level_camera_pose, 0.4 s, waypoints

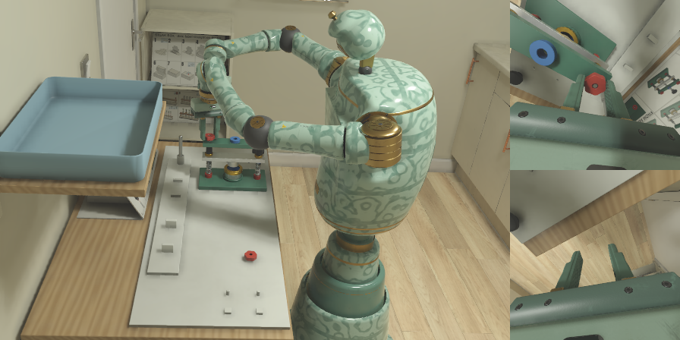R -94 822 1873, 1 100 1, -98 0 21, 42. L -91 787 1577, 0 100 0, -93 0 -38, 32. Base. Camera 964, 3 50 87, 100 -7 0
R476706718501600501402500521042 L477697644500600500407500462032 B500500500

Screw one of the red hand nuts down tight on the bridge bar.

L477697644500600500402500520022
